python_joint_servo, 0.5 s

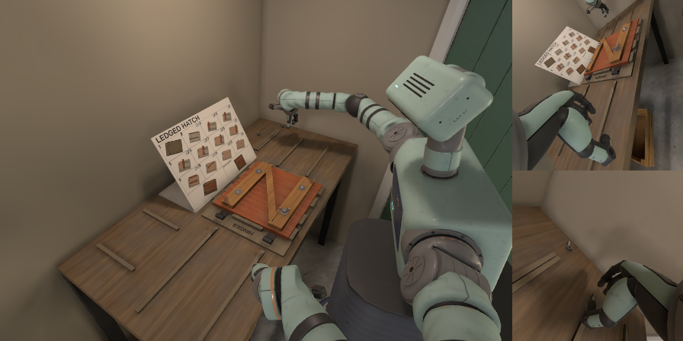R joints 59 83 -47 70 95 -119 146, 507 -627 87, 0 0 -100, -26 -96 0, 17, tips 14 18 90, 14 60 92, 5 37 63. L joints 31 107 -23 137 109 -43 10, 394 251 122, 0 0 -100, -64 77 0, 27, tips 13 -12 91, 13 -67 91, 6 -37 62. Torso joints 165. Base. Camera 318 568 713, 23 -76 -60, -95 -30 1
right.servo_j([1.034, 1.442, -0.827, 1.224, 1.666, -2.076, 2.555])
right.gripper.move(0.017)
right.move_thumb(0.014, 0.018, 0.090)
right.move_index(0.014, 0.060, 0.092)
right.move_middle(0.005, 0.037, 0.063)
left.servo_j([0.538, 1.869, -0.393, 2.396, 1.909, -0.753, 0.175])
left.gripper.move(0.027)
left.move_thumb(0.013, -0.012, 0.091)
left.move_index(0.013, -0.067, 0.091)
left.move_middle(0.006, -0.037, 0.062)
torso.move(0.165)
base.move(0.000, 0.000, 0.000)

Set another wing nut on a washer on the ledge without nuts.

right.servo_j([1.036, 1.425, -0.826, 1.189, 1.648, -2.058, 2.525])
right.move_middle(0.005, 0.037, 0.062)
left.servo_j([0.566, 1.825, -0.394, 2.395, 1.891, -0.814, 0.226])
left.move_thumb(0.014, -0.012, 0.091)
left.move_middle(0.006, -0.037, 0.063)
base.move(0.016, -0.033, 0.000)
